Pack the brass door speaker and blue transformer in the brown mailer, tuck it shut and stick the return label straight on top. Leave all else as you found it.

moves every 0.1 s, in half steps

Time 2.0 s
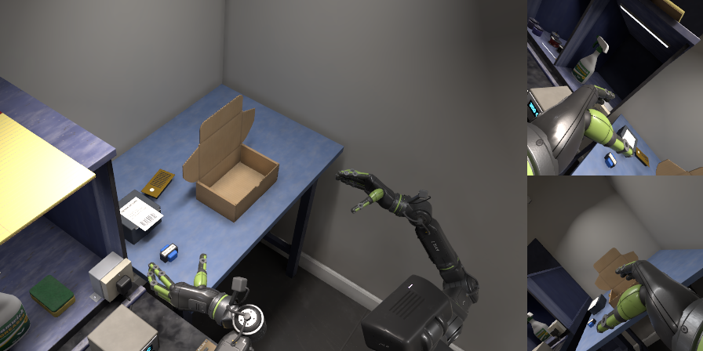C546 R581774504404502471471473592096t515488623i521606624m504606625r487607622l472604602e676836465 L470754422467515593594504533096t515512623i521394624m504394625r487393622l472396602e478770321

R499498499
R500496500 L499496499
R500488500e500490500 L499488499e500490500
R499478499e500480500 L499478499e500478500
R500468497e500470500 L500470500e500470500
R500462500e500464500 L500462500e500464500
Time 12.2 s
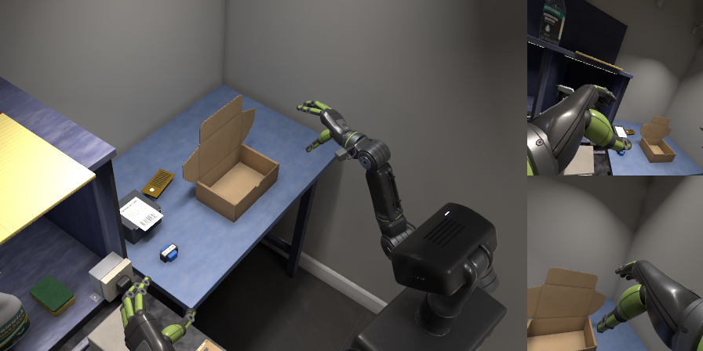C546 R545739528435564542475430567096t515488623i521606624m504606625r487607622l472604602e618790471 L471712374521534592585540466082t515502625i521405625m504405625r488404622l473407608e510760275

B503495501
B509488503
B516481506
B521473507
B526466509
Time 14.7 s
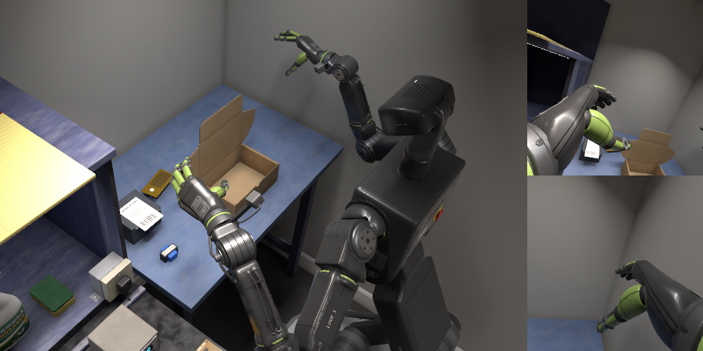C546 R533739618430564532465430562096t515488623i521606624m504606625r487607622l472604602e613790572 L482712454507534594589540479082t515502625i521405625m504405625r488404622l473407608e536760363

hold
hold
hold
hold
hold
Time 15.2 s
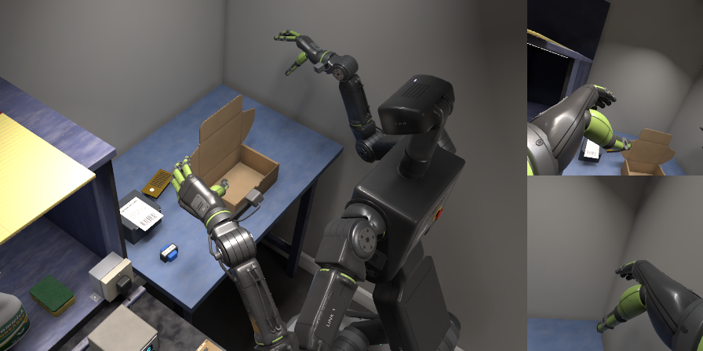C546 R533739618430564532465430562096t515488623i521606624m504606625r487607622l472604602e613790572 L482712455507534594589540479082t515502625i521405625m504405625r488404622l473407608e536760363

Le489514509
Le479526519
Le478528523
Le478528523
L504498502e476528524
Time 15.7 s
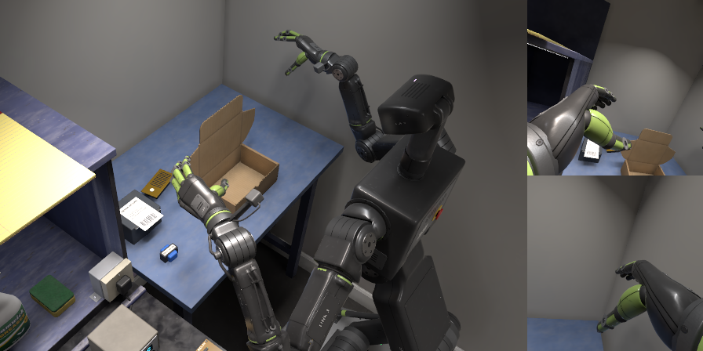C546 R533739618430564532465430562096t515488623i521606624m504606625r487607622l472604602e613790572 L482712455507534594589540479082t515502625i521405625m504405625r488404622l473407608e531766367

Le476528527
Le476526527
Le474526531
Le472526535
Le473524537
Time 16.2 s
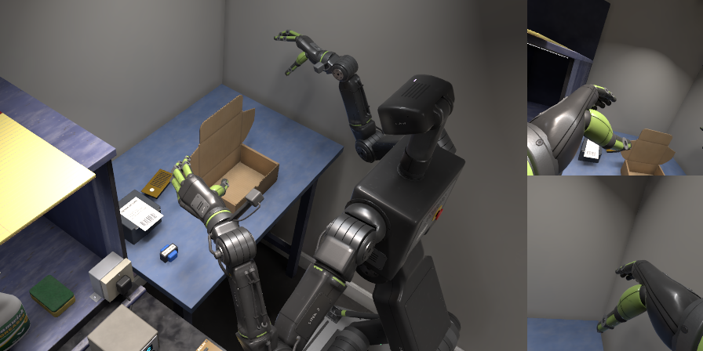C546 R533739618430564532465430562096t515488623i521606624m504606625r487607622l472604602e613790572 L482712455506534594589540479082t515502625i521405625m504405625r488404622l473407608e524773376

L504498502e472524538
Le470522542
Le469522545
Le469518548
Le470516549
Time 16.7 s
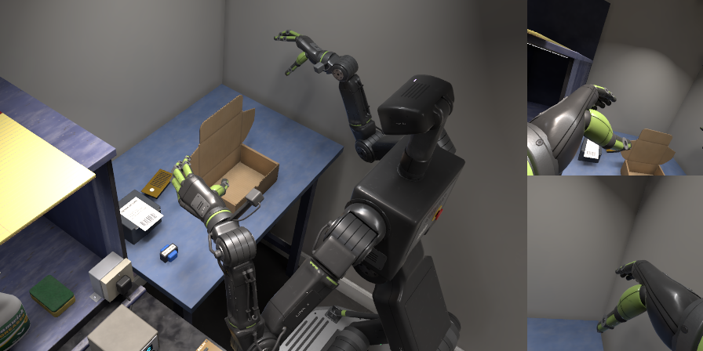C546 R533739618430564532465430562096t515488623i521606624m504606625r487607622l472604602e613790572 L482712455506534594589540479082t515502625i521405625m504405625r488404622l473407608e516780388

L503498500500502500500e468514556
Le472510551
L504498502
hold
hold
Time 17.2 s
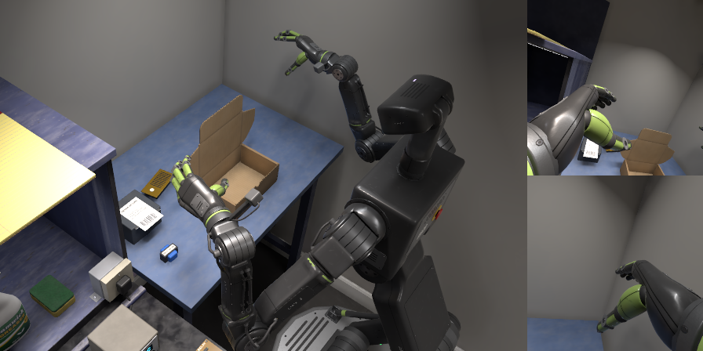C546 R533739618430564532465430562096t515488623i521606624m504606625r487607622l472604602e613790572 L482712455507534594589540479082t515502625i521405625m504405625r488404622l473407608e511782397

hold
hold
E502505
E508523
E515546
E519560
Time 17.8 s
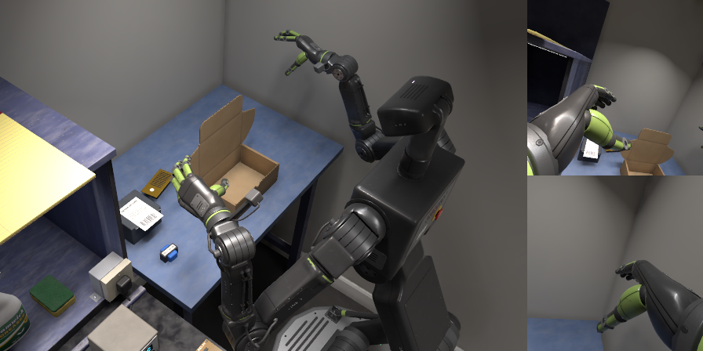C546 R533739618430564532465430562096t515488623i521606624m504606625r487607622l472604602e613790572 L482712455507534594589540479082t515502625i521405625m504405625r488404622l473407608e511782397

E517552
hold
hold
hold
hold
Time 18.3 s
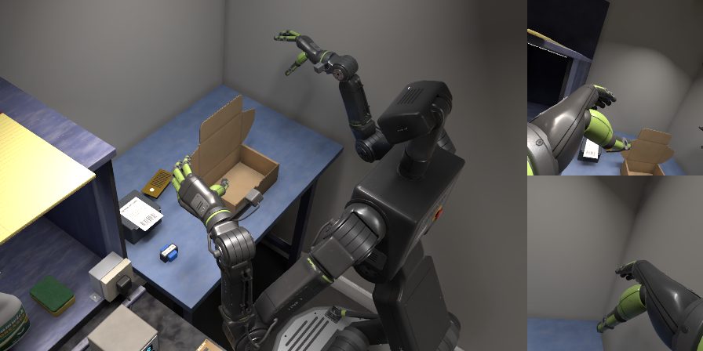C546 R533739618430564532465430562096t515488623i521606624m504606625r487607622l472604602e613790572 L482712455507534594589540479082t515502625i521405625m504405625r488404622l473407608e511782397

hold
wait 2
L498506511497500499500t500497500i500502500m500501500r500501500l499497499
L488516525494500499500t500492501i500505501m500502500
L476526543489502498500t500498500i500502500m500501500
L465534559484504498500t500502500i500499500
